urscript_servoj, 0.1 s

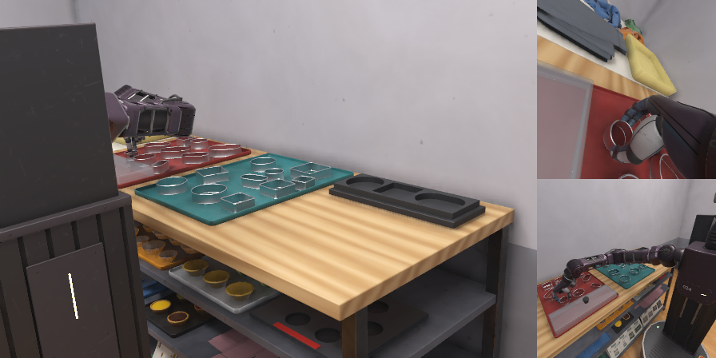R joints 46 73 -38 84 53 -69 42, 511 -504 32, 0 0 -100, 82 -57 0, 38, tips 13 14 104, 20 65 106, 5 65 105, -8 33 53, -17 33 48. Torso joints 531. Base. Camera -1025 314 428, 71 -64 -29, -68 -73 -5
servoj([0.7991, 1.2710, -0.6624, 1.4729, 0.9205, -1.2116, 0.7404])
rq_move(134)
set_thumb([0.013, 0.014, 0.104])
set_index([0.020, 0.065, 0.106])
set_middle([0.005, 0.065, 0.105])
set_ring([-0.008, 0.033, 0.053])
set_little([-0.017, 0.033, 0.048])
set_torso([0.531])
set_base([0.000, 0.000, 0.0000])

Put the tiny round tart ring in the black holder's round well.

servoj([0.8524, 1.2965, -0.6343, 1.5030, 0.9354, -1.2959, 0.7499])
rq_move(181)
set_thumb([0.014, 0.027, 0.103])
set_index([0.019, 0.057, 0.105])
set_middle([0.005, 0.057, 0.103])
set_ring([-0.008, 0.033, 0.051])
set_little([-0.017, 0.033, 0.046])
